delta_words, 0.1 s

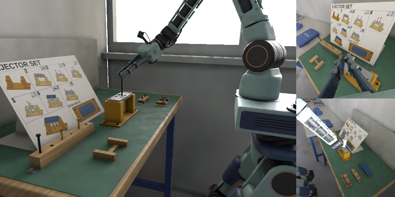R -100 141 924, -70 57 -43, -53 -1 85, 11. Base. Camera 346, 0 26 97, 100 -2 0

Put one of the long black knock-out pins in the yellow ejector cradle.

R down 3 near 1 close 11 B500500500
